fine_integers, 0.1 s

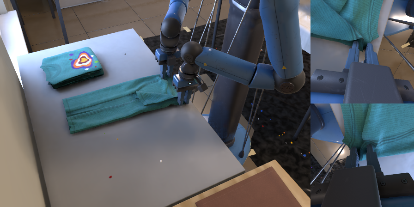R 194 -79 20, 6 0 -100, 99 -8 6, 20. L 206 95 19, 7 0 -100, -99 7 -7, 16. Base. Camera 663 793 832, -31 -64 -71, -90 43 0
19381,-7904,1955,22806,20973,718,2024,20577,9464,1910,-21010,22642,-676,1631,0,0,0

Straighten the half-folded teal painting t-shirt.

19392,-7893,1952,22812,20976,705,2361,20598,9470,1899,-21012,22643,-659,2392,-6,3,0
